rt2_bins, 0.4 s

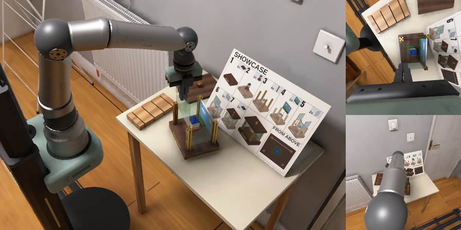R 379 -255 1048, 0 -1 -100, 92 -38 0, 2. Camera -221 -863 1850, 46 51 -72, 74 -67 1

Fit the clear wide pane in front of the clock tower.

0 128 128 124 128 128 128 255
